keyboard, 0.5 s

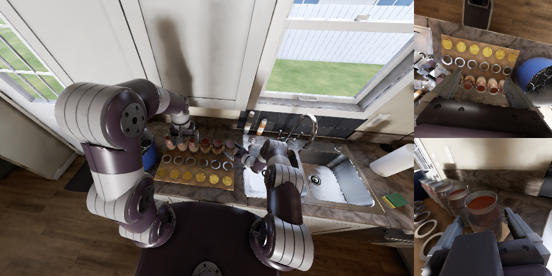R 168 811 550, -59 25 76, 79 0 61, 94. L -99 516 381, 0 100 0, -99 0 12, 94. Base. Camera 898, 0 78 62, 100 0 0

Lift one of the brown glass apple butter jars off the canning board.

R> r9 x30
